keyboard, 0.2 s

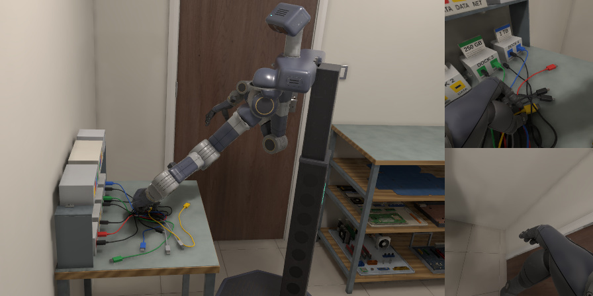R 33 700 2129, 0 100 0, -95 0 30, 96, tips 15 -12 123, 21 106 124, 4 106 125, -13 107 122, -28 104 102. L -201 811 1451, 17 88 45, 93 0 -36, 3, tips 15 -34 124, 16 -60 126, 6 -44 74, -10 -40 66, -22 -39 60. Base. Camera 834, 3 36 93, 100 -8 0

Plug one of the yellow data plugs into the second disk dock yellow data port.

-
